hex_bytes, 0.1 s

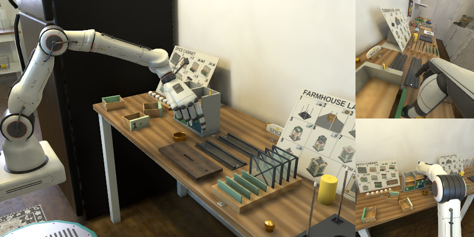R 62 594 1388, 29 94 19, 43 5 -90, 76, tips 21 0 177, 21 132 178, 9 62 105, -14 57 93, -31 56 85. Base. Camera 694, -1 39 92, 100 2 0

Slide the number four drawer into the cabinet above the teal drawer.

8457F782080080080071E800800800800800800800800800800800800800800800800800800
